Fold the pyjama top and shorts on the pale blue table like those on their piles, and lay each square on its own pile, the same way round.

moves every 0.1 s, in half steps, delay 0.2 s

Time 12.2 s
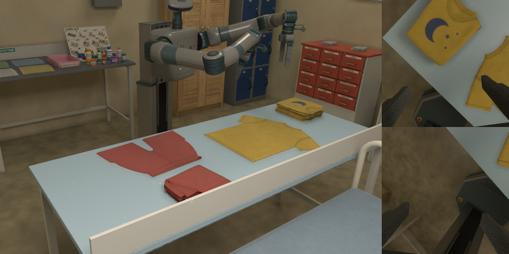C523 R573625779484585550470544415128e529590684 L638614780500600500501500400128e619564861

R474520565469482483500e542438581
R473522559471484485500e537442579
R474522552474486484500e531448573
R475522545475486486500e526454569
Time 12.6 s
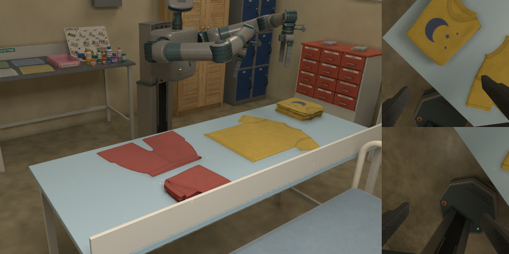C523 R569629791486594532482529406128e538579697 L638613780500600500501500400128e619565861

R478520537477486487500e522458565
R479520532478488488500e519464560
R482518526481490488500e516468554
R483518522484490491500e512472549
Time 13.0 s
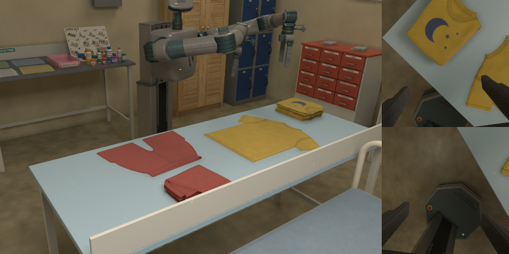C523 R566632799492598517492516402128e542571708 L638614780500600500501500400128e619565861

R484516518485492492500
R487514515487492494500
R486510512490494493500
R489508509491494495500
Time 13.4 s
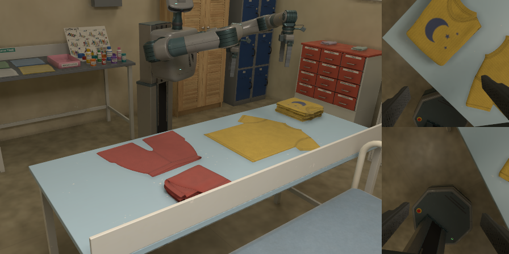C523 R564635803496600507498507400128e545566717 L638613780500600500501500400128e619565861

R492506506494496495500
R494504503496498496500
hold
hold
